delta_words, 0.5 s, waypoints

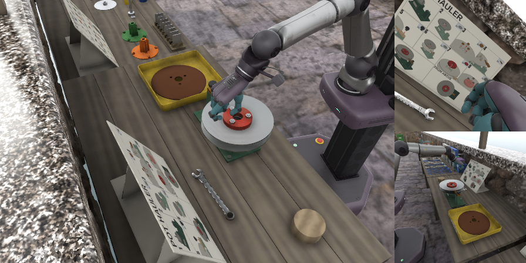R 89 665 676, -3 100 -1, -88 -3 -48, 16, tips 16 25 106, 17 68 107, 6 43 73, -10 40 66, -22 39 59. Base. Camera 1674, 1 73 68, 100 -1 0

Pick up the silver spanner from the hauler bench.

R left 33 down 39 near 111 tipnear 1 ccw 2 tipleft 2 close 1t500500500i499501501m500500501r500500500l500500501 B500500500
